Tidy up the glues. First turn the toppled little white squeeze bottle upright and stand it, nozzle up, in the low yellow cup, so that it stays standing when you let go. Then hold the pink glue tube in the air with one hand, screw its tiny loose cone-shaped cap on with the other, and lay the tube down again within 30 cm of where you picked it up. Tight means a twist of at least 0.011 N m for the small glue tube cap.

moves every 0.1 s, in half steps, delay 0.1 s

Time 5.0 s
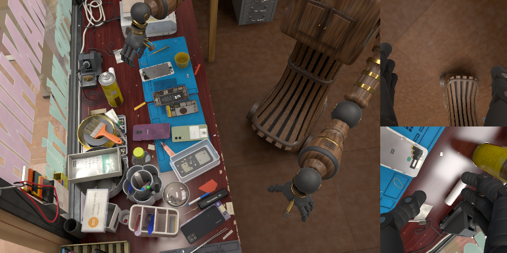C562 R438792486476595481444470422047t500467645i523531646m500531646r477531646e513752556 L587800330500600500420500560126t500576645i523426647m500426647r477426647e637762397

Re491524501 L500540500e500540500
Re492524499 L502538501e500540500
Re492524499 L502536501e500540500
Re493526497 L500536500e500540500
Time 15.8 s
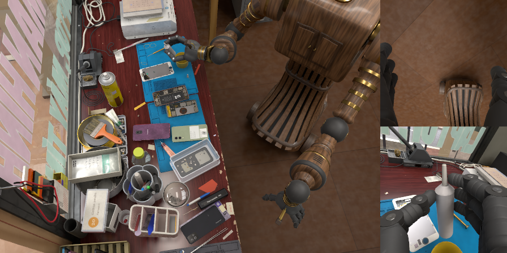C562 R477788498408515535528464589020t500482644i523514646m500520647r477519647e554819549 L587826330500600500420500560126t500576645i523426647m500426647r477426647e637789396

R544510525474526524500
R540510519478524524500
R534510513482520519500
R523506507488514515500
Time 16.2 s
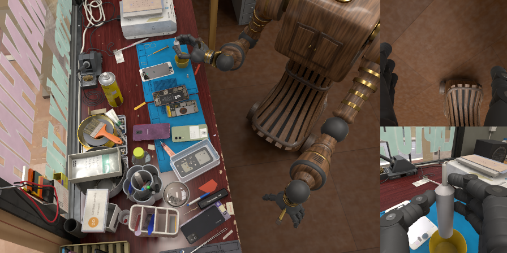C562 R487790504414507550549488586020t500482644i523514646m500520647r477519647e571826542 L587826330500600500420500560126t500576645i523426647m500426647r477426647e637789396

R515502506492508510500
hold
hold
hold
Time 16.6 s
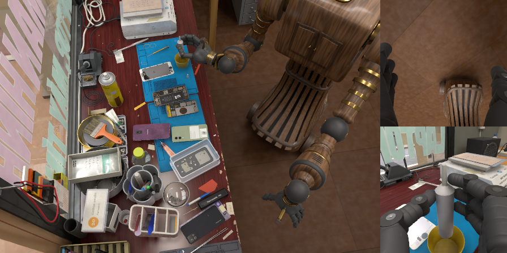C562 R489791505416505554554495584020t500482644i523514646m500520647r477519647e577827539 L587826330500600500420500560126t500576645i523426647m500426647r477426647e637789397

R500500496500500500500
hold
R503506499t500506498i500501500m500494498r500496498
R504528500501500503500t500505498
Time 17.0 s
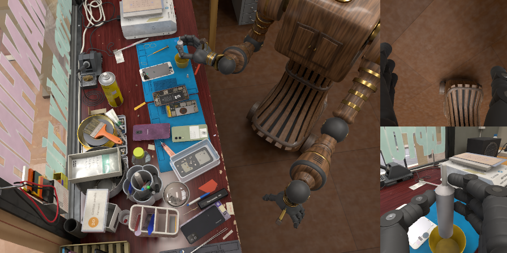C562 R489791504416505554554495584021t500482644i523514646m500520647r477519647e577827538 L588826330500600500420500560126t500576645i523426647m500426647r477426647e637790396

R505548498t500504499m500495499
R504552500501500503500i500501500 L497498501
R502544501t500504499r500497499
R502536501m500496499
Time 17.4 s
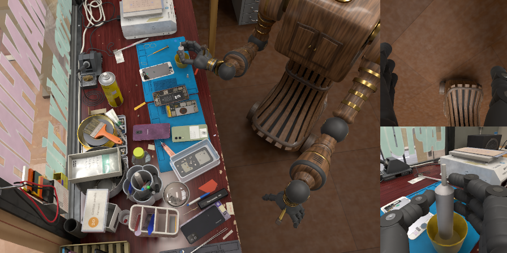C562 R490801504416502554554496584021t500481645i523515646m500520647r477519646e583827540 L587826330500600500420500560126t500576645i523426647m500426647r477426647e637789396

R502526501i500501500r500498500
R500514500t500504499
R500506500t500503499m500497499r500498500 L502500501
Rt500501500m500499500r500499500
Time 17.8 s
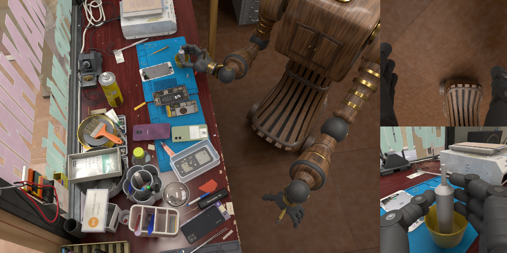C562 R490806504416502554554496584021t500481645i523516646m500520647r477520647e585827541 L587826330500600500420500560126t500576645i523426647m500426647r477426647e637789396

R500500500t500499500m500501500r500501500
R501500503t500497500i500502500m500502500r500502499
Rt500496500i500504500m500504500r500503499 L500498500
R498500499t500496500i500505500m500504500r500504500
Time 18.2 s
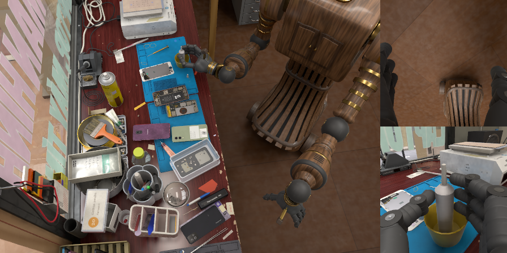C562 R491806504416503554554496584024t500479645i523517646m500522647r477521647e585827541 L588826330500600500420500560126t500576645i523426647m500426647r477426647e638790397

Rt500496500m500502500r500502500 L496500499
Ri500504501
R501498503t500498500 L500498500
hold
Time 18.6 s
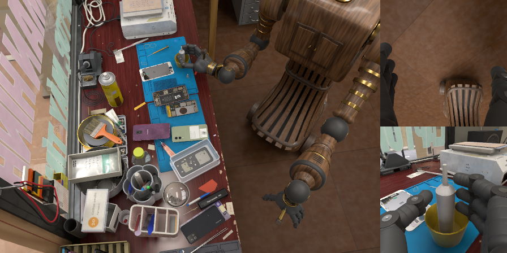C562 R490806504416503554554496584031t500475645i523522646m500524647r477523646e585827541 L587826330500600500420500560126t500576645i523426647m500426647r477426647e637789396

Rr500501500
Ri500501500 L504500501
hold
hold
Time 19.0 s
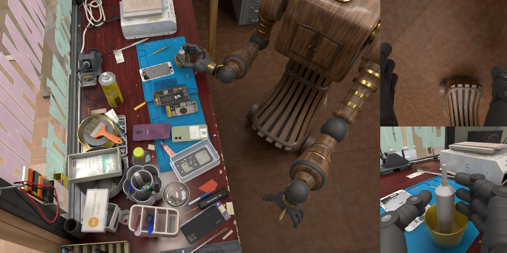C562 R490806504416503554554496584032t500475645i523523647m500524647r477524646e585827541 L588827330500600500420500560126t500576645i523426647m500426647r477426647e637789396

hold
Rt500499500i500502500r500501501
Rt500490503i500513502m500509502r500515503 L500498500
Rt500472505i500540503m500526504r500539503
Rt500460503i500567489m500538502r500566489
Rt500456497i500560485m500539498r500559484
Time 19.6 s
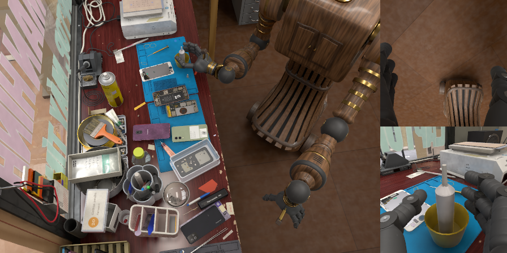C562 R490806504416503554554496584059t500462649i523546651m500539650r477547651e585827541 L587826330500600500420500560126t500576645i523426647m500426647r477426647e637789396

R500498500t500470495i500537485m500529495r500537485
Ri500516490m500516496r500516491 L500500500
Rt500492497i500511491r500511492 L500500500
L502500501
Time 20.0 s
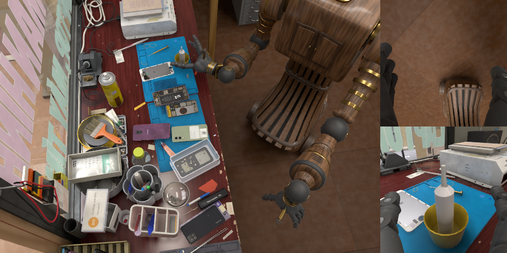C562 R490806504416503554554496584126t500427646i523595635m500573647r477596635e585827541 L587826330500600500420500560126t500576645i523426647m500426647r477426647e637789396

R505490498r500505495 L500496500497506501500t500494500i500506500m500506500r500506500
R521460489i500503498 L489488502486526503500t500488500i500512500m500512500r500512500
R531432480t500506500m500494500 L480482503477542504500t500488500i500512500m500512500r500512500
R530422477504498500500t500512500m500488500 L477482504474548505500t500490500i500511500m500511500r500511500
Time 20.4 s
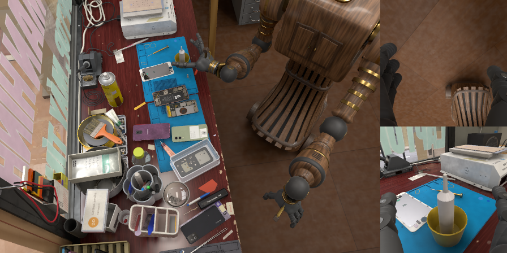C562 R493800502416503554554496584126t500424645i523603629m500574647r477599632e588828538 L585825330498600493428503570116t500568645i523434647m500434647r477434647e637791398

R519426477511494500500t500512500m500488500 L476480506474548505500t500493500i500511500m500511500r500511500
R505438474519488501500t500510499m500489499 L477478509473548505500t500494500i500511500m500511500r500511500
R493452467530482501500t500508500m500489500 L479476509473548503500t500494500i500511500m500511500r500511500
R483470459539478500500t500506500m500489500 L482478508471548502500t500493500i500511500m500511500r500511500
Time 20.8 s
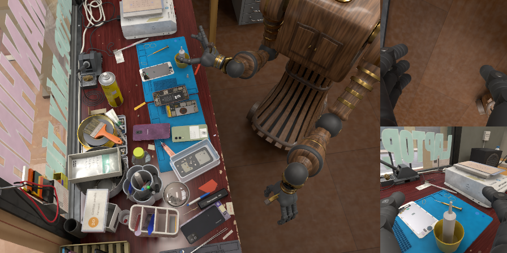C562 R496785496413498549548486586104t500437645i523603629m500559647r477598633e595828525 L580820331488596476458518589095t500560646i523447647m500447647r477447647e636798406

R477482453545474500500t500506500m500488500 L482478508471546502500t500492499i500511500m500511500r500511500
R474490450548470499500t500506500m500488498 L481480512473546503500t500492499i500511500m500511500r500511500
R479494449549470499500t500507499m500488493 L482478513471548502500t500491500i500512500m500512500r500512500
R480496445549470499500t500508499m500487487 L482478513471548502500t500490500i500512500m500512500r500512500
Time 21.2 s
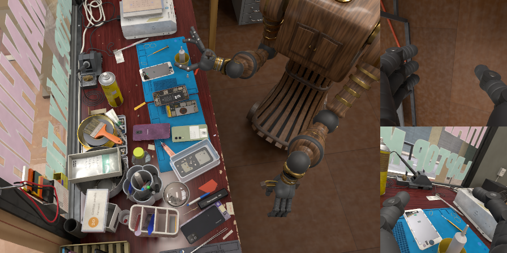C562 R491781484405486527530455584083t500444646i523603629m500545646r477598633e595828528 L576815333475589462491537593074t500552645i523460647m500460647r477460647e637804413

R480500439549470499500t500509499m500488486 L479480511471546502500t500490500i500512500m500512500r500512500
R483502438549470501500t500509497m500489490 L476482512471546504500t500490500i500505500m500505500r500505500
R487502439547470501500t500510494m500490495 L477480515471546504500t500490500i500506500m500506500r500506500
R489502438546470503500t500510491m500497498 L480478514469546503500t500488500
